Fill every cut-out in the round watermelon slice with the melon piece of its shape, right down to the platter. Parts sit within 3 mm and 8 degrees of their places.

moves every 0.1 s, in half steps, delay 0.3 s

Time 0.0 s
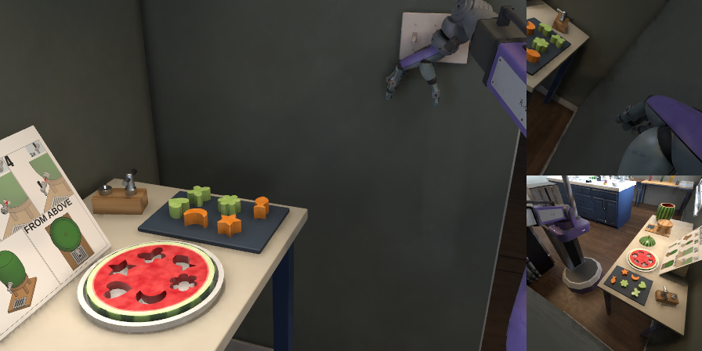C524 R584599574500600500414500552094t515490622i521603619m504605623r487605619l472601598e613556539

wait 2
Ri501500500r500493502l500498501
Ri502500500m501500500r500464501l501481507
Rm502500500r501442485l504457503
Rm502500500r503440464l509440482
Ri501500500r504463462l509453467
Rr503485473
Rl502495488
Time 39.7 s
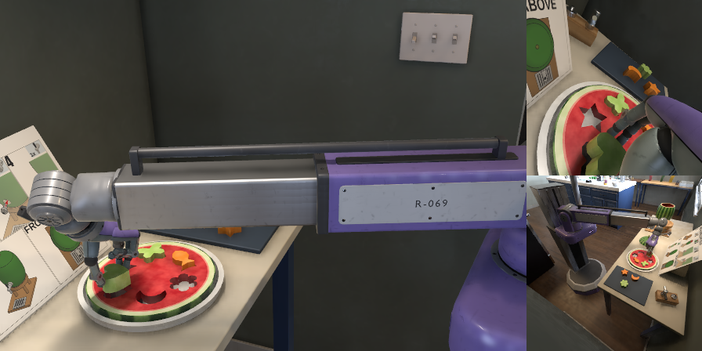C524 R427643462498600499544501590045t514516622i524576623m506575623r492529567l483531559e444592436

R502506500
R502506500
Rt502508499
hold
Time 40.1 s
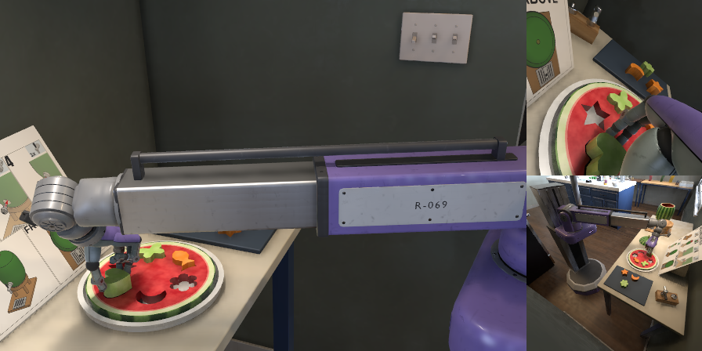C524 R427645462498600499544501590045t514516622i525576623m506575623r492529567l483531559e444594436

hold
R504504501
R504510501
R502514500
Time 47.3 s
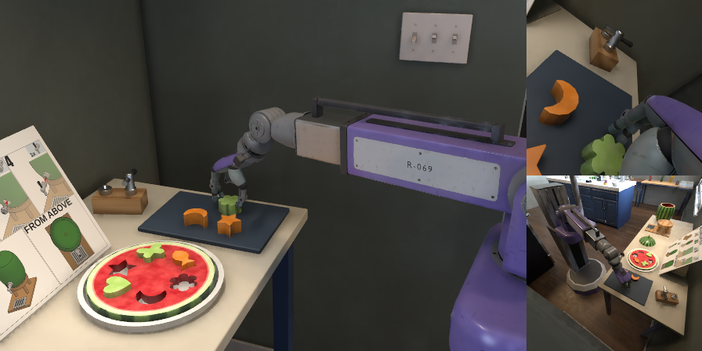C524 R474649542500600500419500559050t515515622i523584623m506575623r491531578l482532570e518597513

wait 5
Rt500501500i500504500m500498500r500500499
Rt500506499i500502500m500496499r500500498l501500499
Rt500508499i500499500m500495499r500499496l502499496
Rr500499496
Rr500499496l502499496
Rm500495498r500499496l501499496
Rr500499496l501499496
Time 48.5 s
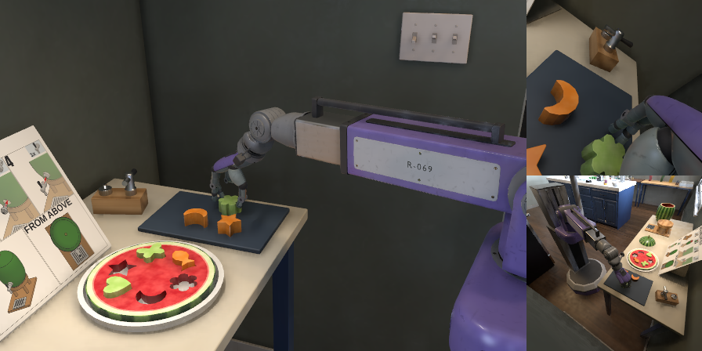C524 R474649542500600500419500559048t515517622i523584623m506575623r492530576l483531567e518597513

Rr500499496l501500497
R502490500m500495499r500499496l501500498
R502476500r500499496l500501498
R500458494500498500500
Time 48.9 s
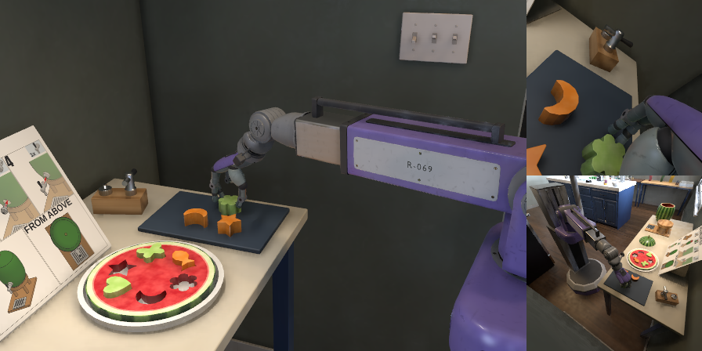C524 R474649542500600500419500559047t515517622i523583623m506574623r492529572l483530563e518597513

R498442485502494500500
R493442461500488500500r500500497l501500499
R486454431500478502500
R480474406500472502500
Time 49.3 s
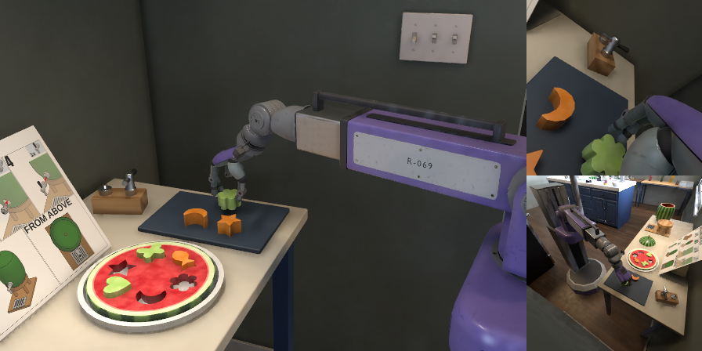C524 R474642541500600500418500557047t515517622i523583623m506575623r492528568l483531560e518591512

R478488398500468500500
R479496394500466500500
R479500394498466500500
R479500394498468500500
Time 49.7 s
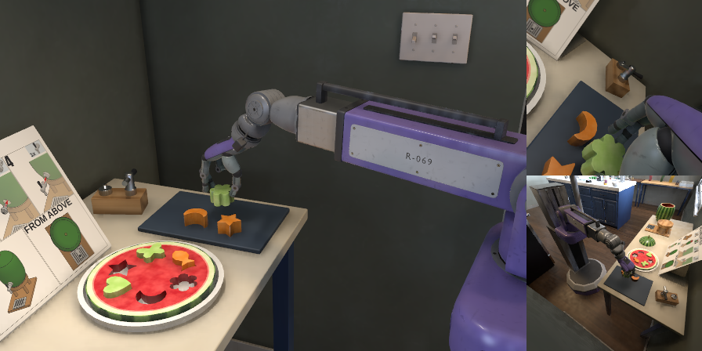C524 R470635524500600501409500542047t515517622i523583623m506575623r492528567l484531559e517586501

R476500395498468501500
R477498393498466501500
R478498396498466501500
R478500396498466500500
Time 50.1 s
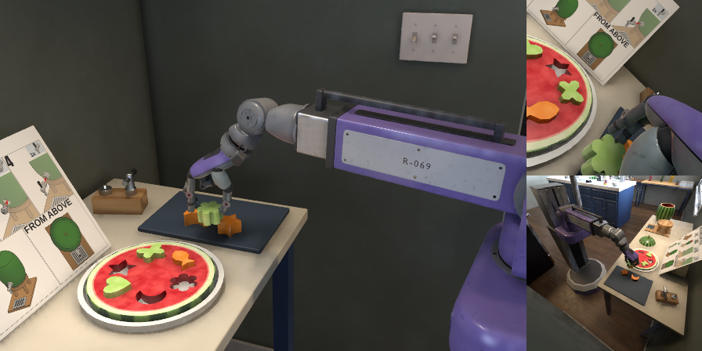C524 R465635503500600501402500520047t515517622i523583623m506575623r492528567l484531559e515586488

R478500396500466500500
R477508400500468502500
R480520406498472501500
R487528429498478500500
